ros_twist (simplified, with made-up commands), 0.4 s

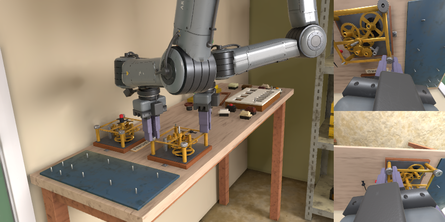R 232 -67 73, 0 0 -100, -23 97 0, 19. L 348 70 74, 0 0 -100, 27 96 0, 19. Base. Camera -260 836 455, 55 -78 -30, -82 -56 -6

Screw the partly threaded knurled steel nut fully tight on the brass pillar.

right_twist: {linear: {x: 0.000, y: 0.000, z: 0.000}, angular: {x: 0.00, y: 0.00, z: -0.01}}
right_gripper: {position: 0.031}
left_twist: {linear: {x: -0.001, y: 0.001, z: 0.000}, angular: {x: 0.00, y: 0.00, z: 0.00}}
left_gripper: {position: 0.034}
cmd_vel: {linear: {x: 0.000, y: 0.000}, angular: {z: 0.000}}
